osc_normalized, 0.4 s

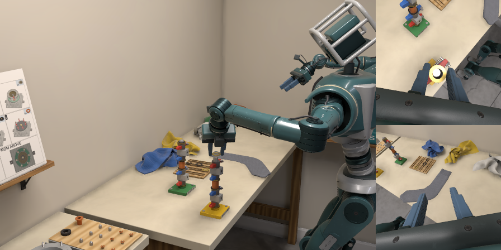R 358 -331 1147, 63 53 -57, 64 -76 -1, 43. L 390 411 1057, 26 -44 -86, -86 -51 0, 31. Base. Camera -209 1794 1605, 44 -85 -29, -89 -46 0

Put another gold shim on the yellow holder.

[0.000, 0.000, 0.000, 0.000, 0.000, 0.000, 0.22, 0.016, -0.001, -0.046, 0.000, 0.000, 0.000, 0.50, 0.000, 0.000, 0.000]
